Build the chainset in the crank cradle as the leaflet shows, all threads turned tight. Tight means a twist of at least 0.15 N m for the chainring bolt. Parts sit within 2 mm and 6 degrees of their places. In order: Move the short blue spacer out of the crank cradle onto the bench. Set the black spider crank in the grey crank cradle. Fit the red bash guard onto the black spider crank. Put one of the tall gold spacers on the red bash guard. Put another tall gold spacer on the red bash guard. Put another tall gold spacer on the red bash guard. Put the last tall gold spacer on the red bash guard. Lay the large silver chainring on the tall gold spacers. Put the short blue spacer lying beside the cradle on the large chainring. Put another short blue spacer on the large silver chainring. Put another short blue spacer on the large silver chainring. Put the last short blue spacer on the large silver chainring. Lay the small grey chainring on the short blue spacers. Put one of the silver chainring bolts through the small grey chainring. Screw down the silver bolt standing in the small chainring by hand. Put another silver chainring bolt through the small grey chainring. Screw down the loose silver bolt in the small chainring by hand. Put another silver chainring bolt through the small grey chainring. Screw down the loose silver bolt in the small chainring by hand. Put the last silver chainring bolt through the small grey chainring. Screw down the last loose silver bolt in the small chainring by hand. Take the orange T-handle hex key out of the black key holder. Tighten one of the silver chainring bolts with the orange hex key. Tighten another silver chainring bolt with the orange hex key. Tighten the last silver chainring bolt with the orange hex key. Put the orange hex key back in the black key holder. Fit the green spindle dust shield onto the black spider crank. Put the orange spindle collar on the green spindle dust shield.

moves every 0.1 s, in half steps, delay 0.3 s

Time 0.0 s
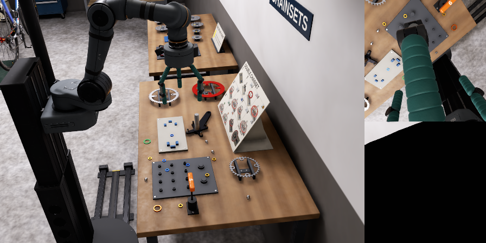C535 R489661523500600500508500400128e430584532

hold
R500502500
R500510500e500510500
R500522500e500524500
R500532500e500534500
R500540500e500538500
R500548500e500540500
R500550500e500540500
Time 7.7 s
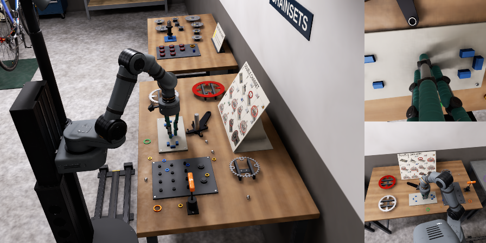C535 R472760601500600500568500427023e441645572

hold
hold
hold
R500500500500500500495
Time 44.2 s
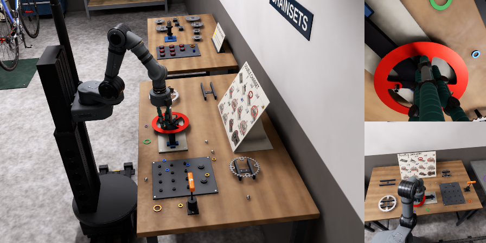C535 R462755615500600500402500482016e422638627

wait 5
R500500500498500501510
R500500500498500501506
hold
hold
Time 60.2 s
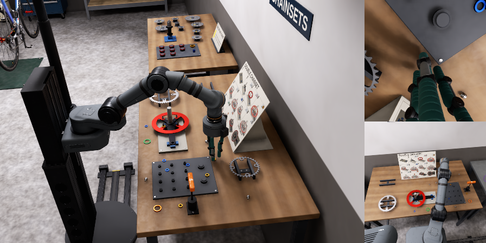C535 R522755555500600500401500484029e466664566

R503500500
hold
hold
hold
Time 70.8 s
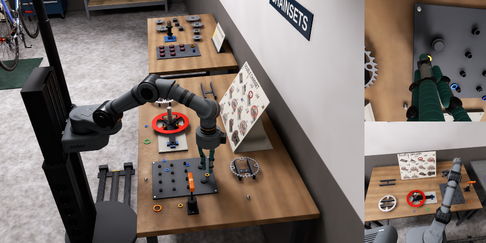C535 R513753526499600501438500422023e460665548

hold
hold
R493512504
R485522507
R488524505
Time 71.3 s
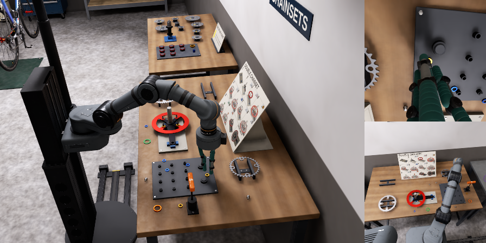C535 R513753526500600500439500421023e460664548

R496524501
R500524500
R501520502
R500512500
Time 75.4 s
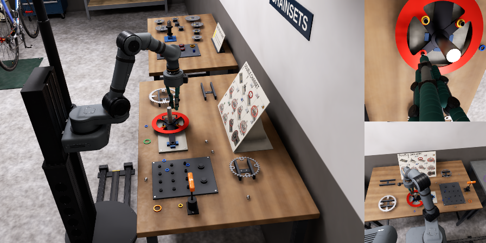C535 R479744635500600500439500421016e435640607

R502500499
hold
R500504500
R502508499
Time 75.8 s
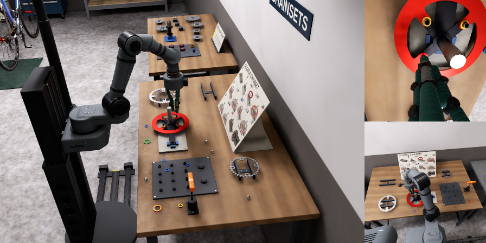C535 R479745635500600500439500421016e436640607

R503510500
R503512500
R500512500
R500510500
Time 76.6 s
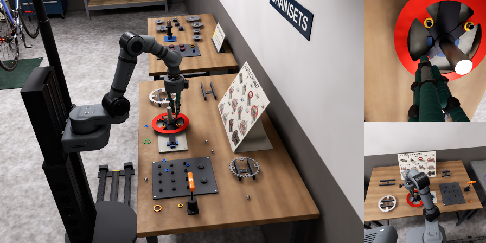C535 R479749635500600500439500421016e438641608

R500508500
R500506500
hold
R500502500
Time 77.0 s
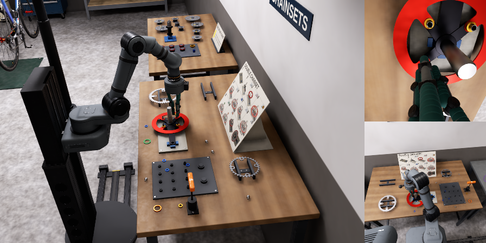C535 R479751635500600500439500421016e438642609

R500504500
hold
R500506500
R500510500
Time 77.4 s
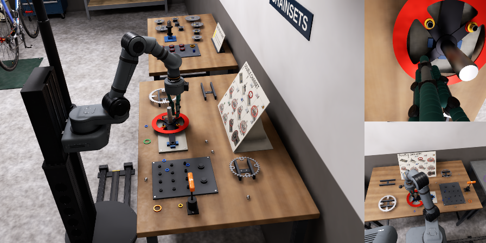C535 R479751635500600500439500421016e439642609

R500510500
R500510500
R500508500
R500506500
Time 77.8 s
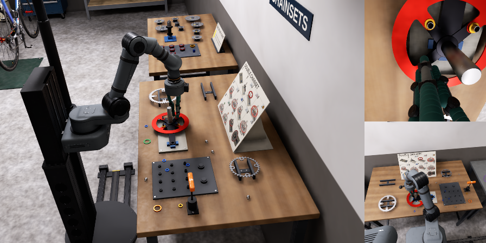C535 R479753635500600500439500421016e440642610

R500504500
R500504500
hold
hold
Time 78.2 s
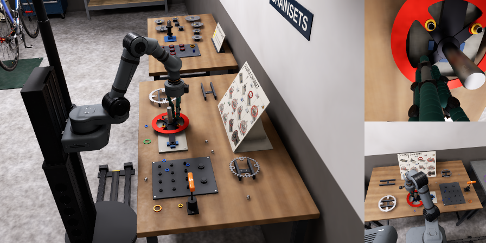C535 R479755635500600500439500421016e440643610

R500500500
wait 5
R500500500500500500510
R500500500500500500506
hold
hold
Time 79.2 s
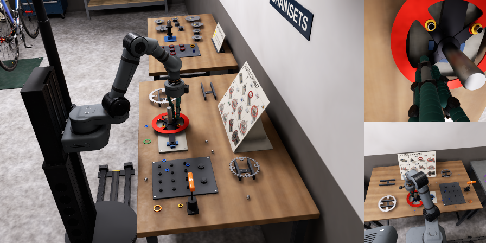C535 R479755635500600500439500421016e440643610

hold
hold
R500482500
R500458500
R500436500
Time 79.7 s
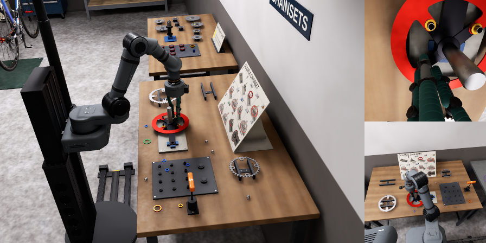C535 R479755635500600500439500421022e440643610

R499420498500500500507
R499414493
R500420479
R500446442502504496500
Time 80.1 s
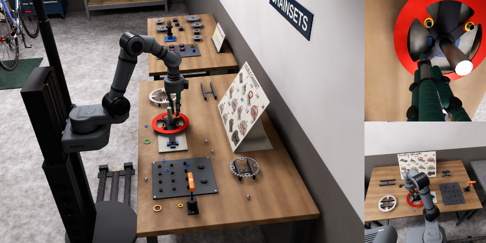C535 R479744635500600500439500421022e434639606

R500474402505506493500
R498496381506506492500
R499510377506506492500
R501520378506506492500
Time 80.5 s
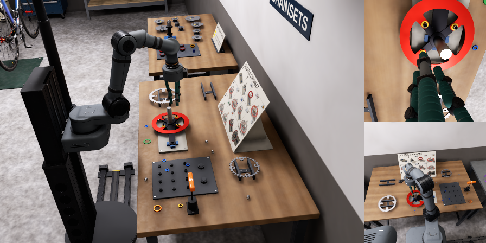C535 R479729626503600502437503422029e426636596

R501524378506506492500
R499524377506508492500
R499524377508508491500
R498524378508506491500
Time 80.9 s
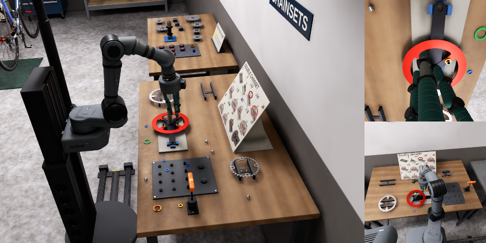C535 R479732599510599507434512425029e418635580

R498524378506506492500
R501524378506506492500
R501522378505506490500
R499522377505506490500
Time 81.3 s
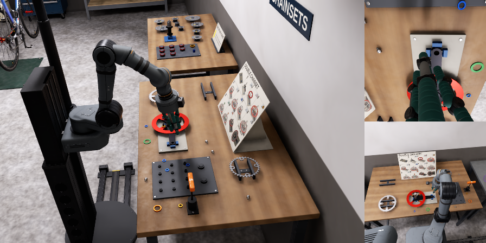C535 R479737571517598513432521430029e416635567

R499522377508506491500
R499520377508506491500
R499520377508506491500
R501520378508506491500
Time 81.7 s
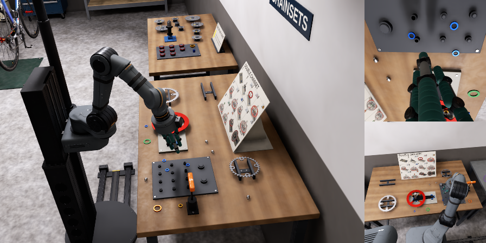C535 R479743544523596518430529435029e418638550

R499522377506506492500
R499522377506506492500
R499522379508508491500
R501520388506508492500
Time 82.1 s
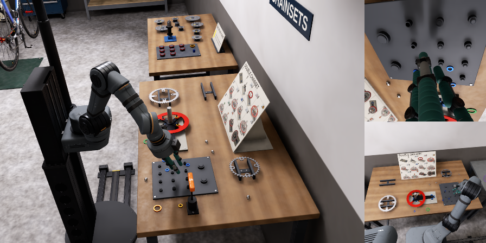C535 R478748513530592524429539441029e421646530

R500516402505506493500
R502514432502504493500
R502514459500502494500
R501508483
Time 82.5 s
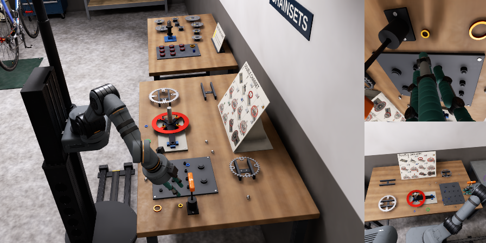C535 R478752491536589528429545446029e421659511

hold
hold
hold
hold
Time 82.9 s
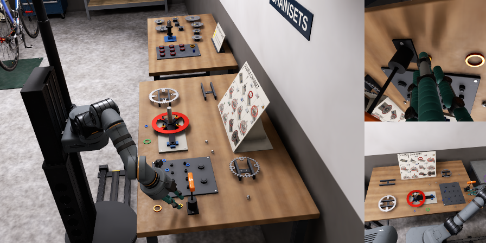C535 R478755483539588529430548448029e420663507

R508510509
R512522516
R513524518
R509520513
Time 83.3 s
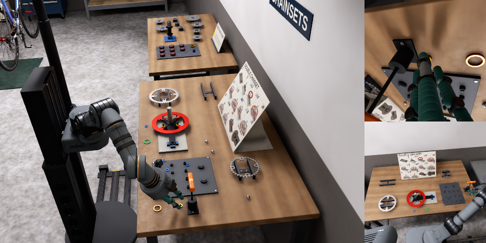C535 R479755484539588528430548448029e421663507

R506516510
R507514505
R504510502
hold
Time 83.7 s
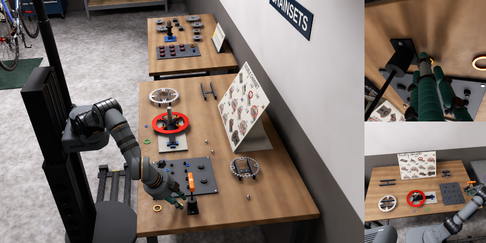C535 R481760487539588528430548448029e423664508

hold
R500502500500500500488
R501502502
hold
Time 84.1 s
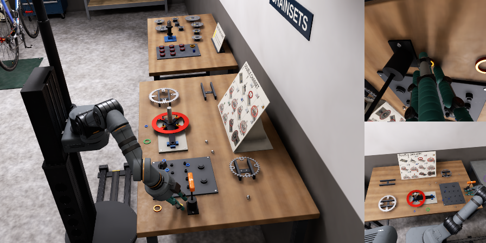C535 R481761488539588528430548448029e424665508

hold
hold
hold
hold
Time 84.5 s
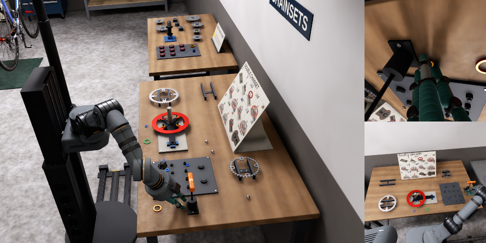C535 R481761488539588528430548448021e424665508

R500484500500500500506
R500462500
R500440506
R497430518500496500500
R494444542501476502500
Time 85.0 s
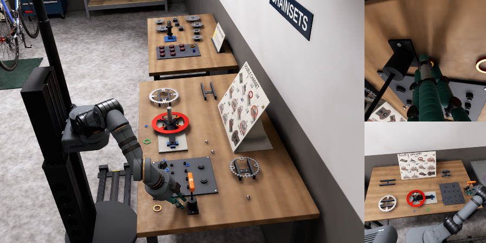C535 R482759488539588528430548448021e423663509

R491466566501454502500
R488482584501444502500
R486488597501440502500e512494524
R484488601500438500500e516494528
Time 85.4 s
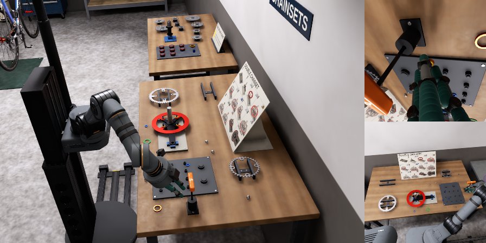C535 R480745496533588534439547436021e422657514

R483488597503438500500e524492534
R485490600503440500500e530492538
R485490600501438502500
R484488598501438502500
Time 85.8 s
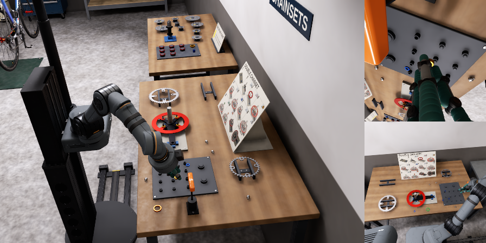C535 R477743514518588544469547417021e425654521

R484488595501440502500
R484490595501440502500
R484488595500440500500
R484488595500440500500
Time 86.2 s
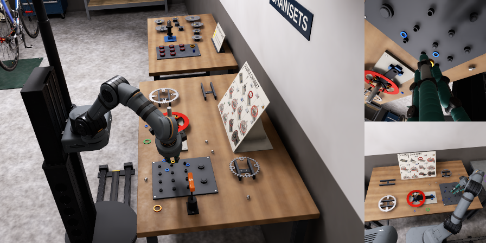C535 R474740536496588547508547412021e432652532

R484488595501440502500
R486488594501440502500
R484486592501440502500
R484486592500440500500
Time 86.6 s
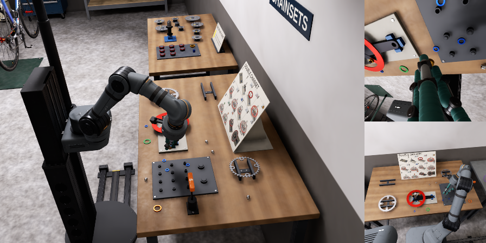C535 R470737557476588540547547425021e437649546

R486488591500442500500
R486488591500442500500
R486488591501442502500
R486486591501440502500
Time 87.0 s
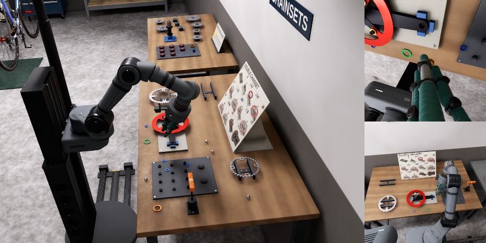C535 R467734577460588525575547454021e442648563

R488486590500440500500
R489484591500442500500
R489484591500442500500
R489490589500442500500
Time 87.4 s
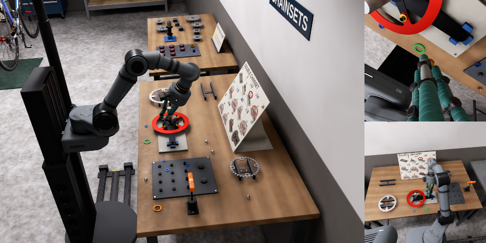C535 R464731597453588505588548492021e445648582

R489496589500440500500
R491504587500440500500
R492516580500446500500
R494544555500466500500e503528556
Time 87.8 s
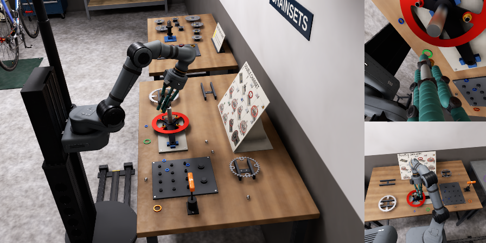C535 R462728617455588483582548531021e446649602

R498568528502484499500
R499562508
R500542500
R502522499
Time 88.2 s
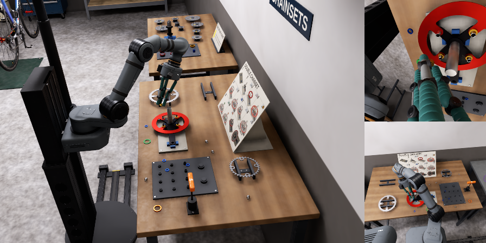C535 R460735632463587468567549556021e446655617

hold
hold
hold
R498502501
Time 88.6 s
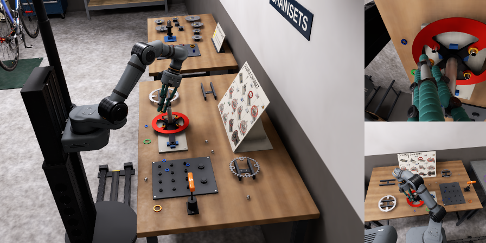C535 R460743633464588469567548557021e447657617

R498506501
R501510502
R501510502
R501510502
